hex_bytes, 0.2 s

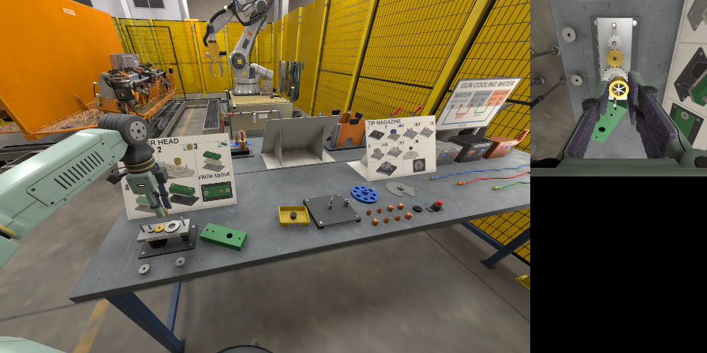R -314 385 383, -1 100 0, -22 -1 98, 23. Base. Camera 534, 0 57 82, 100 0 0

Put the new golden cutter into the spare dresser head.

79E7CB8FB7FD7F5811DA8800800800
